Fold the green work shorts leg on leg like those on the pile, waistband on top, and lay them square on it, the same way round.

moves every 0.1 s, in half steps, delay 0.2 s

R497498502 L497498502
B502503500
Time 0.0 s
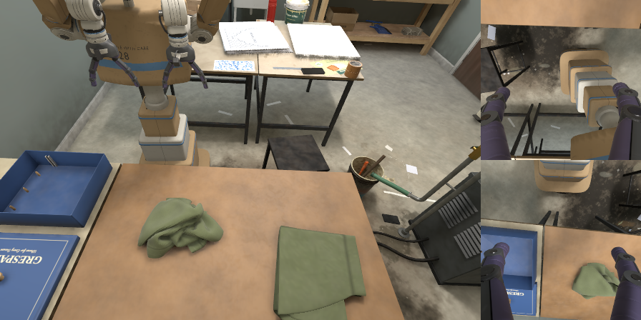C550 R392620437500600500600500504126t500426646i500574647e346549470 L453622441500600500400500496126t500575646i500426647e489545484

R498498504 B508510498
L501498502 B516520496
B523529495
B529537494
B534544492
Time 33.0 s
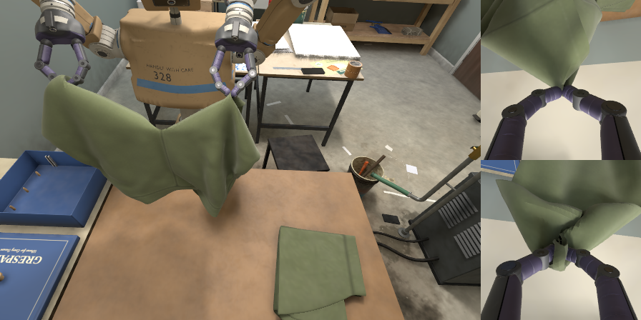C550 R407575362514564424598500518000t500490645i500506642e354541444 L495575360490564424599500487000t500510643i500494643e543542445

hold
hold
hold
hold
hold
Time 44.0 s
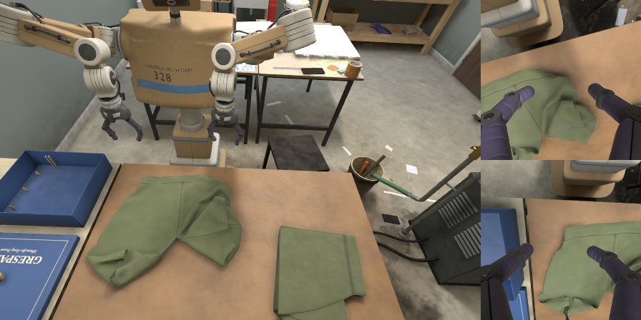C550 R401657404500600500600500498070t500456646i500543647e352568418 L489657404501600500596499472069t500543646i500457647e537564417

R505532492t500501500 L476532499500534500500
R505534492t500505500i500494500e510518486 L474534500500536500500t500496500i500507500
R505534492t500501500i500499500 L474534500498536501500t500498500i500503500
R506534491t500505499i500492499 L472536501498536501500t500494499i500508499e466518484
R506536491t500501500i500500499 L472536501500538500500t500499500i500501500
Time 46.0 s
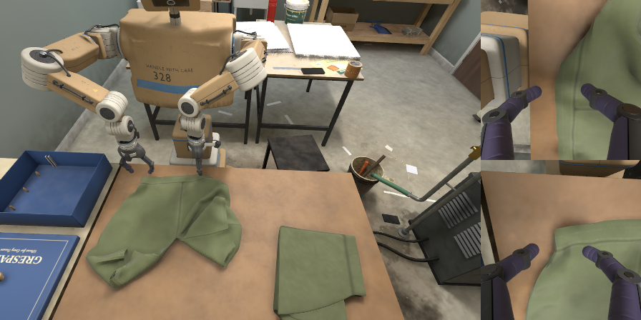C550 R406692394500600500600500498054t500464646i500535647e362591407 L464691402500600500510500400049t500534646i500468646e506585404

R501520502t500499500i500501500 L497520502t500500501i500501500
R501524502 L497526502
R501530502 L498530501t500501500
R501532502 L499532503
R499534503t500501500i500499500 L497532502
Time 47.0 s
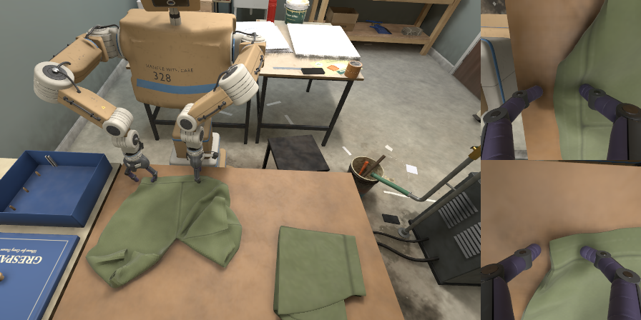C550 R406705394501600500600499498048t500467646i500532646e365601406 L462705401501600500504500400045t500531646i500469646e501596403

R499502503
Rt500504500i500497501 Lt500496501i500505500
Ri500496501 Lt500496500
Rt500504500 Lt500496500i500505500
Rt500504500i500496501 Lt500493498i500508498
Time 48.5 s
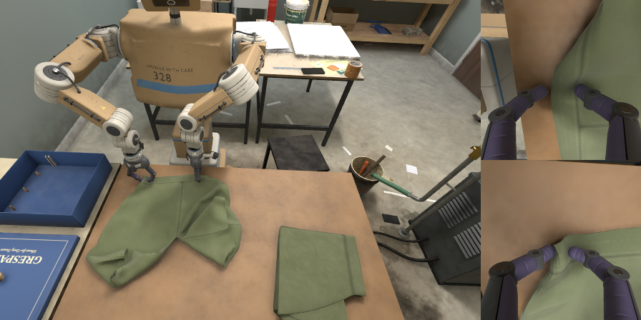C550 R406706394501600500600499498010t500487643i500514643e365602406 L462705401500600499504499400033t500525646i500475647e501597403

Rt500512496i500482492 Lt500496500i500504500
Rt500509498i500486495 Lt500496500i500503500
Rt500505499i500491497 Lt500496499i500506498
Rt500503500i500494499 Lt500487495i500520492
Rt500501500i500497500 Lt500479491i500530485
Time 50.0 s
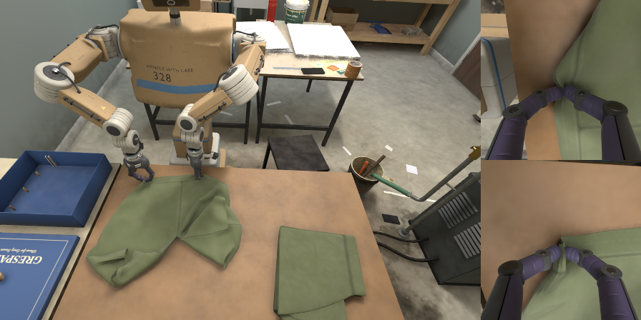C550 R406705394500600500600500498000t500493643i500509643e365601406 L462705401500600500504500400000t500511643i500495642e501597403

R498486501 L496468493
R500480500 L492454491499500503500
R500474500i500469481 L491444489500500504500i500528483
R498472501 L491438486500500507500
R497470499 L491436486
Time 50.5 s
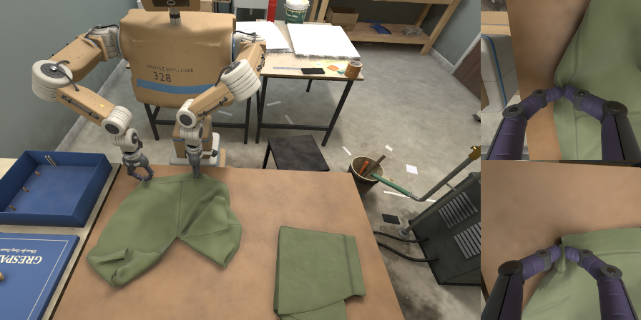C550 R406703394500600500600500498000t500493643i500509643e365600406 L460699400498600500504500400000t500511643i500495642e502593403

R497468499 L490432485500500504500t500478488i500528482
R498468501 L489432486502500506500
R498470501 L490436485500500507500
R498474501e497478502 L493442488
R498478501 L492450491500500504500
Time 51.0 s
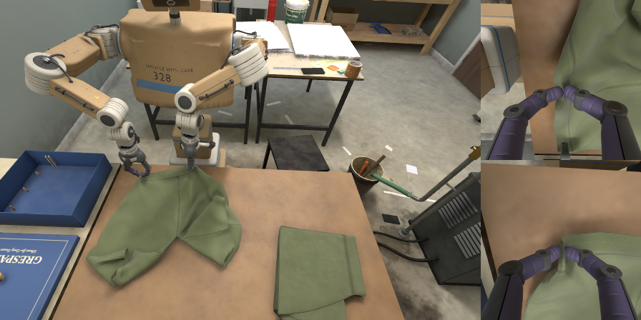C550 R405695393500600500600500498000t500493644i500509643e363595407 L457682395493600500504500400000t500511644i500496642e507582405

R498482501 L493462493
L498478497
R499494503 L500490500
hold
hold
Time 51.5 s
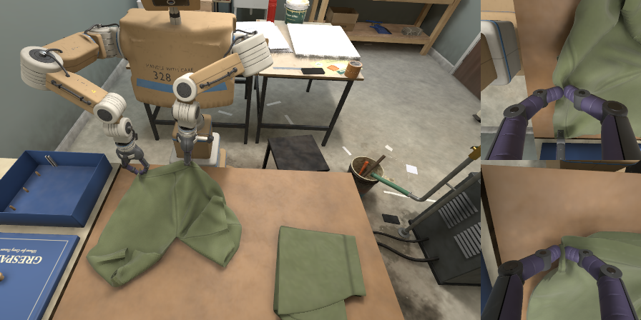C550 R405692393500600500600500498000t500493644i500509643e362591407 L456672393490600500504500400000t500511644i500496642e509576407

hold
hold
hold
hold
hold
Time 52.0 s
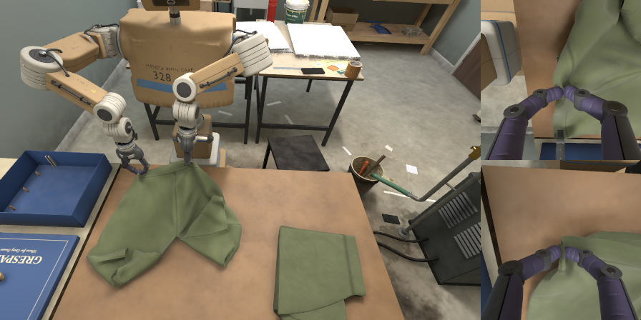C550 R405691393500600500600500498000t500493644i500509643e362591407 L456672393490600500504500400000t500511644i500496642e509576407

R501494502 L503496501
R501484497 L502486496499500503500
R500470493 L499472491
R499456491 L498458485499500503500
R498446489 L496448479500500504500
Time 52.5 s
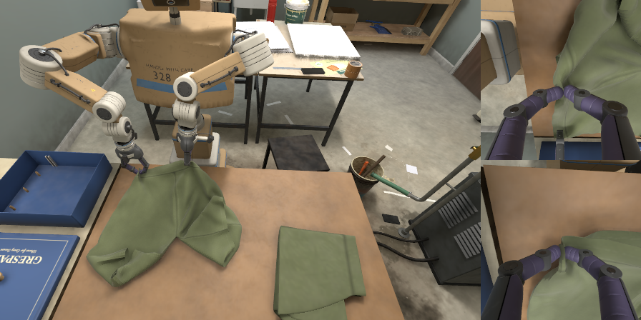C550 R405689392500600500600500498000t500493644i500509643e362589408 L456670391489599500504500400000t500511644i500496642e510574407

R498440485 L497442476499500506500
R499438484 L497442476499500506500
R498438485 L497442476500500504500
R499442487e503462512 L496444479500500504500
R498452489 L497454483
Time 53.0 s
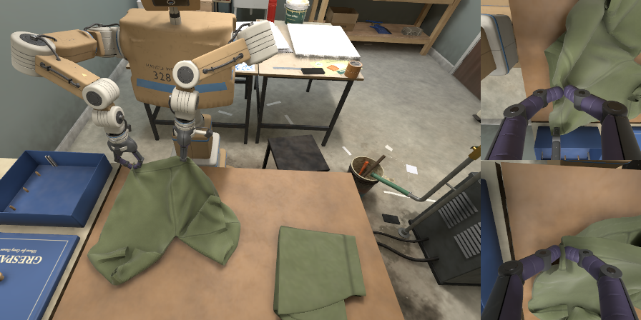C550 R404676388500600500600500498000t500493644i500509643e360582410 L455658385485599499504500400000t500511644i500496642e512569410

R499462491 L499464487499500503500
R500476496 L498478494
hold
hold
hold
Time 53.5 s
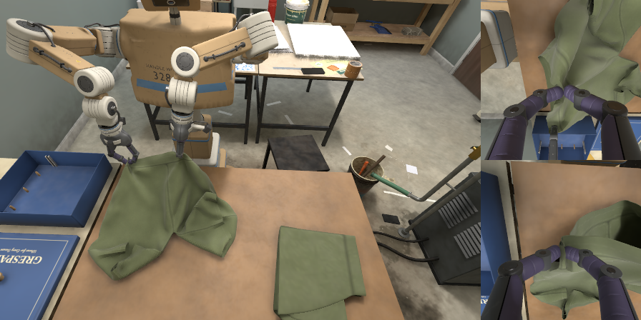C550 R404666385500600500600500498000t500493644i500509643e361575412 L454649381483599499504500400000t500511644i500496642e512565412

hold
hold
hold
hold
hold
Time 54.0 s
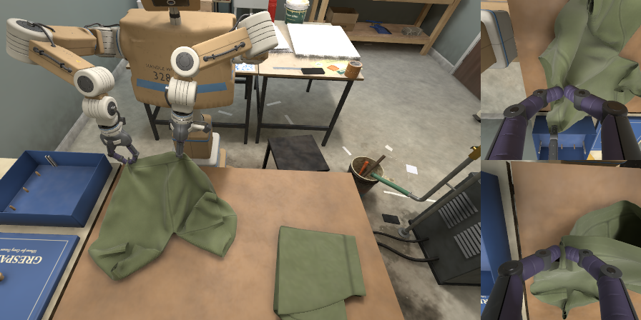C550 R404666385500600500600500498000t500493644i500509643e361575412 L454649381483599499504500400000t500511644i500496642e512565412

hold
hold
hold
hold
hold
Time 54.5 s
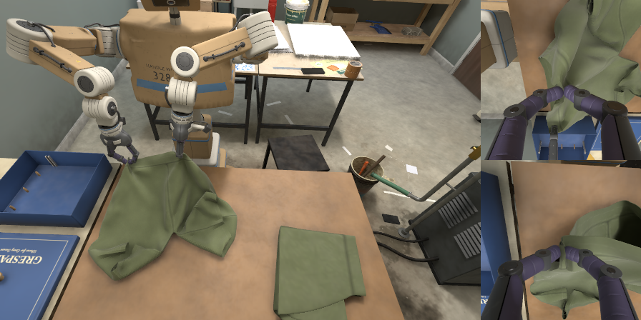C550 R404666385500600500600500498000t500493644i500509643e361575412 L454649381483599499504500400000t500511644i500496642e512565412

hold
hold
hold
hold
R520498509 L522506517501500497500
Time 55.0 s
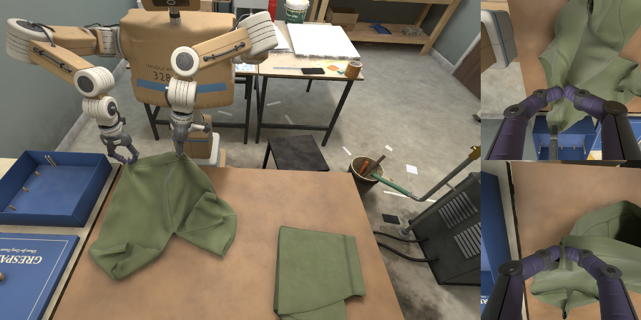C550 R404666385500600500600500498000t500493644i500509643e361575412 L454649381483599499504500400000t500511644i500496642e512565412

R540498515 L544514532500500493500
R548496517 L555518538500500493500e535494504
R548496517 L557520537500500493500
R544496517 L550524534500500493500
R543498515 L546526532500500493500
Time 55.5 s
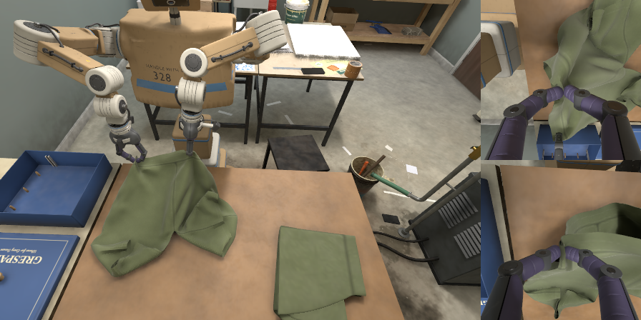C550 R412666388500600500600500498000t500493644i500509643e367575411 L464653388487599499504500400000t500511644i500496642e520564413

R540498515 L544528529500500493500
R540498515 L544530529502500492500
R545498514 L547532529502500492500
R547502515499500498500 L547536529500500493500
R548508517 L549540528500500493500
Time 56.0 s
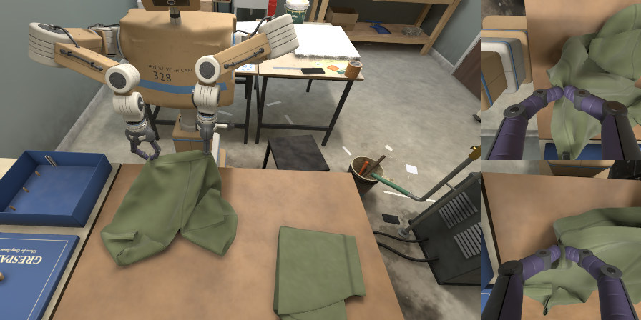C550 R422666391500600500600500498000t500493644i500509643e375576410 L475660395493600499504500400000t500511644i500496642e526566412

R547512515 L548544527501500494500
R545516514 L544546524501500494500
R539518513e542512502 L537546521500500496500e512524493
R528522511 L527546516500500496500
R516522506 L516548514
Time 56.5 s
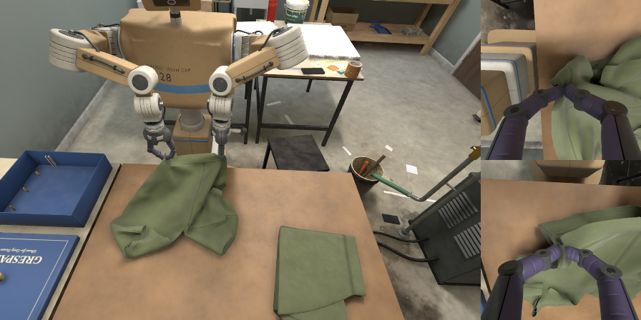C550 R435670395500600500600500498000t500493643i500509643e386579410 L487672401498600500504500400000t500511644i500496642e533572411

R499526506 L499548506
R483530503 L484548501499500498500
R469532500 L471542499
R462532500 L464540499
R461530501 L460534497
